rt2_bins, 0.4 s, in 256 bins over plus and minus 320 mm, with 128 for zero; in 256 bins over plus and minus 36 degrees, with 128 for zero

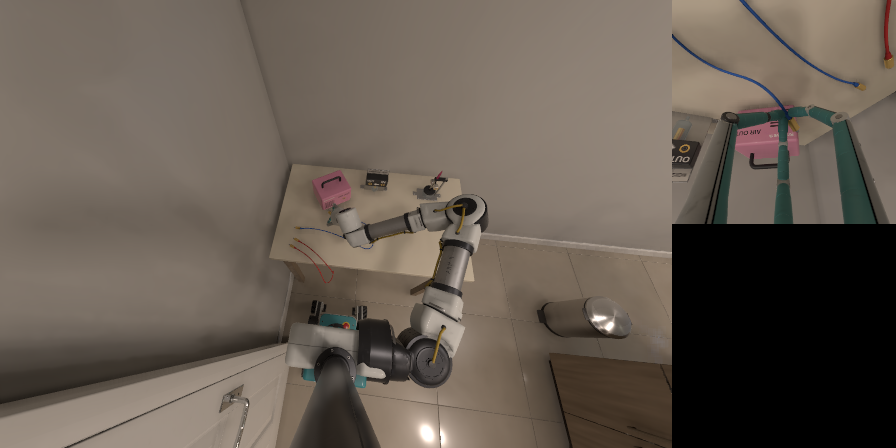R 561 71 113, 47 24 -85, 4 95 30, 2, tips 0 -4 198, 10 8 199, -5 1 197. Camera 61 2 1078, 43 5 -90, 11 -99 0

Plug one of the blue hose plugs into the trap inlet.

0 134 95 131 150 140 62 238 128 127 129 129 129 129 126 129 129
